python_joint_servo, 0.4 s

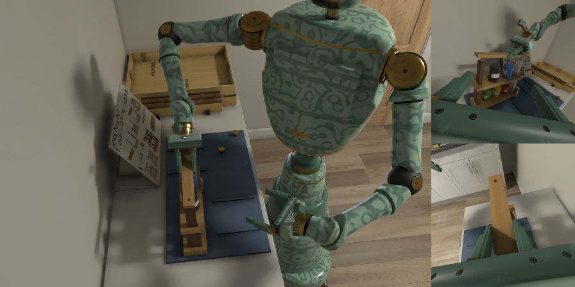R joints 72 74 -108 117 26 -15 -126, 439 -263 309, 62 49 -61, 62 -78 0, 35. L joints 32 24 -42 76 -78 71 -110, 454 19 331, 0 -99 -11, -100 0 -1, 110. Torso joints 531. Base. Camera 1071 305 1250, -58 -41 -70, -55 84 -3
right.servo_j([1.263, 1.294, -1.887, 2.038, 0.462, -0.255, -2.207])
right.gripper.move(0.035)
left.servo_j([0.557, 0.422, -0.732, 1.323, -1.359, 1.238, -1.918])
left.gripper.move(0.110)
torso.move(0.531)
base.move(0.000, 0.000, 0.000)

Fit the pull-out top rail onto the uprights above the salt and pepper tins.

right.servo_j([1.161, 1.271, -1.817, 2.000, 0.371, -0.241, -2.153])
right.gripper.move(0.025)
